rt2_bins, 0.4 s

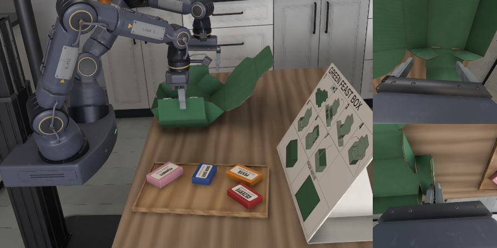R 453 -68 114, 0 0 -100, 0 -100 0, 2. L 499 246 123, -7 0 -100, -100 -1 7, 107. Base. Camera 615 -1375 699, -11 89 -45, 99 8 -8

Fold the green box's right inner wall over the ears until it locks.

0 128 128 128 128 128 128 255 122 126 111 127 132 124 8 128 128 128
